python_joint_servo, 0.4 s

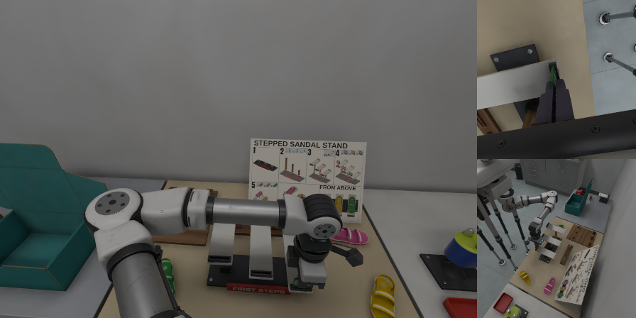R joints -42 93 90 134 87 88 1, 551 -147 125, -1 -1 -100, -100 6 1, 2. Torso joints 661. Base. Camera 259 1 672, 83 1 -56, 2 -100 0
arm.servo_j([-0.737, 1.618, 1.567, 2.342, 1.527, 1.533, 0.024])
arm.gripper.move(0.002)
torso.move(0.661)
base.move(0.000, 0.000, 0.000)

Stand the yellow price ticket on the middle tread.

arm.gripper.move(0.031)
